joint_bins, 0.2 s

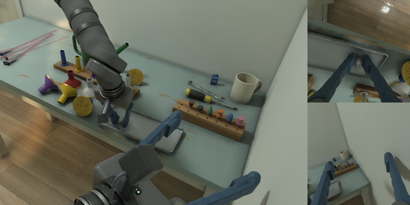R joints 15 76 -27 137 6 -38 -91, 555 -266 1096, 94 33 -11, 33 -94 -4, 124. L joints 90 21 -115 99 -134 90 -74, 524 111 821, 18 21 -96, -76 65 0, 18. Camera 380 -441 1359, 33 71 -63, 93 -37 7

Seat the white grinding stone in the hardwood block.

128 128 128 128 128 128 128 255 131 129 129 130 130 130 127 0
